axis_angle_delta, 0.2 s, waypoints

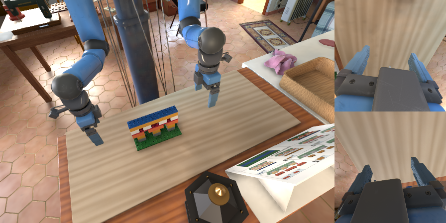R 380 -330 896, 0 0 -100, 100 -4 0, 94. L 444 99 939, 0 -1 -100, -100 5 0, 94. Base. Camera 857 -210 1432, -62 22 -75, 41 91 -7

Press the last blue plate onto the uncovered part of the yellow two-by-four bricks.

right position: 0.0 0.0 0.0; rotation: -0.82 -0.56 -0.06 0.1
left position: 0.0 0.0 -0.2; rotation: 0.97 -0.21 -0.11 0.2
base: 0.0 0.0 0.0
